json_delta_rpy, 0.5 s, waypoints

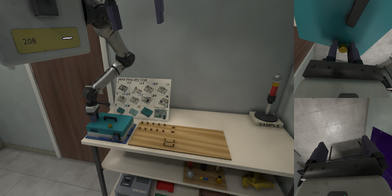R 437 51 651, 5 14 -99, 91 40 11, 94. L -138 239 97, 0 0 -100, 56 -83 0, 30. Base. Camera 702 -264 640, -56 72 -41, 80 60 -4

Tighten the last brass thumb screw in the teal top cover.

{"right": {"position": {"x": -0.3, "y": 0.0, "z": -0.7}}, "left": {"position": {"x": -0.9, "y": 0.1, "z": -0.2}, "rotation": {"roll": -0.1, "pitch": -0.2, "yaw": 58.3}}, "base": {"forward": -0.5, "left": -0.3, "turn_left": 0.0}}
